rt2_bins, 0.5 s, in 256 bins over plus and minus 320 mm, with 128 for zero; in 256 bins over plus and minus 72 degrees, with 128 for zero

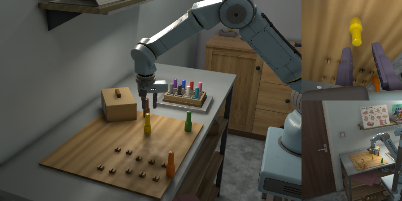R 607 117 125, -1 -1 -100, -86 -50 1, 28. Base. Camera 186 1133 634, 34 -85 -41, -93 -37 2

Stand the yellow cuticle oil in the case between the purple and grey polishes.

0 128 130 125 128 128 127 157 128 128 128
